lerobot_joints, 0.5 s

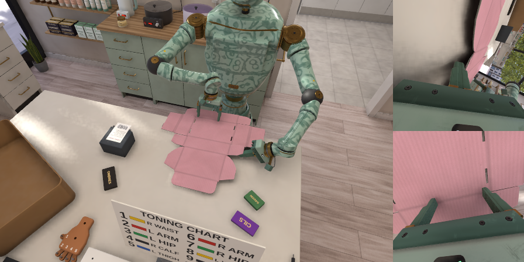R joints 80 30 -99 123 89 -103 130, 376 -88 28, 19 0 -98, -1 -100 0, 102. L joints 62 32 -64 59 140 -76 25, 570 126 23, 0 -82 -57, 0 -57 82, 0. Torso joints 324. Base. Camera 1247 109 938, -63 -19 -76, -28 96 -1
{"right_j1.pos": 80.0, "right_j2.pos": 30.2, "right_j3.pos": -98.7, "right_j4.pos": 123.4, "right_j5.pos": 89.0, "right_j6.pos": -103.4, "right_j7.pos": 129.5, "right_grip.pos": 93, "left_j1.pos": 61.7, "left_j2.pos": 31.7, "left_j3.pos": -64.1, "left_j4.pos": 58.9, "left_j5.pos": 140.0, "left_j6.pos": -76.4, "left_j7.pos": 24.9, "left_grip.pos": 0, "t1.pos": 323.5, "forward.pos": 0.0, "left.pos": 0.0, "turn_left.pos": 0.0}

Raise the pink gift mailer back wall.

{"right_j1.pos": 80.2, "right_j2.pos": 27.9, "right_j3.pos": -93.3, "right_j4.pos": 105.0, "right_j5.pos": 91.2, "right_j6.pos": -97.8, "right_j7.pos": 110.5, "right_grip.pos": 93, "left_j1.pos": 61.7, "left_j2.pos": 31.8, "left_j3.pos": -64.1, "left_j4.pos": 59.0, "left_j5.pos": 140.0, "left_j6.pos": -76.4, "left_j7.pos": 25.0, "left_grip.pos": 0, "t1.pos": 323.5, "forward.pos": 0.0, "left.pos": -0.1, "turn_left.pos": 0.0}
